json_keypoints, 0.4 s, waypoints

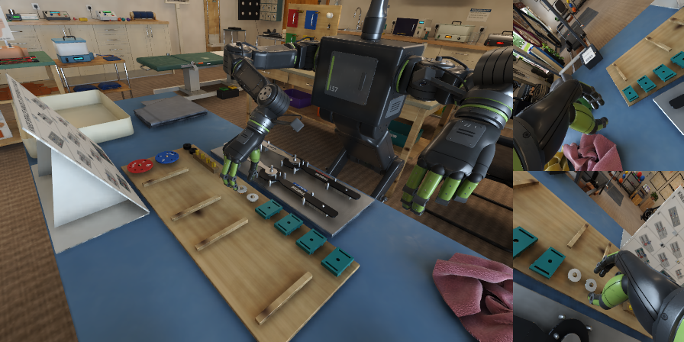R 560 25 47, 3 -1 -100, 100 1 3, 41, tips 14 19 124, 24 75 125, 6 75 125, -10 40 66, -21 39 60. L 479 392 181, 0 1 -100, -100 -1 0, 24, tips 15 -27 125, 24 -67 125, 6 -67 125, -10 -40 66, -21 -39 60. Base. Camera 906 456 440, -57 -62 -55, -76 65 4
{"right": {"points": [557.1, 25.5, 166.9, 529.9, 24.5, 46.1, 591.1, 25.0, 47.9], "thumb": [14.5, 18.7, 124.4], "index": [23.7, 74.8, 125.3], "middle": [6.4, 75.1, 125.3], "ring": [-9.7, 40.2, 65.8], "little": [-21.1, 38.8, 59.7]}, "left": {"points": [479.0, 391.0, 300.5, 456.8, 391.8, 180.5, 501.0, 392.1, 180.5], "thumb": [14.9, -27.4, 124.7], "index": [23.6, -66.6, 125.4], "middle": [6.0, -66.5, 125.4], "ring": [-9.8, -40.2, 66.1], "little": [-21.2, -39.1, 59.7]}, "base": [0.0, 0.0, 0.000]}

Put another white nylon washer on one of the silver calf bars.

{"right": {"points": [557.2, 25.1, 144.8, 529.8, 24.0, 24.0, 591.3, 24.5, 25.7], "thumb": [14.6, 18.5, 124.4], "index": [23.7, 75.1, 125.2], "ring": [-9.8, 40.2, 65.8], "little": [-20.8, 38.7, 59.8]}, "left": {"points": [479.2, 390.9, 300.5, 456.8, 391.7, 180.6, 501.2, 392.0, 180.5], "thumb": [15.1, -26.7, 124.4], "index": [23.8, -66.5, 124.6], "middle": [6.0, -66.9, 124.9], "ring": [-9.9, -39.5, 66.0], "little": [-20.6, -39.1, 59.3]}}
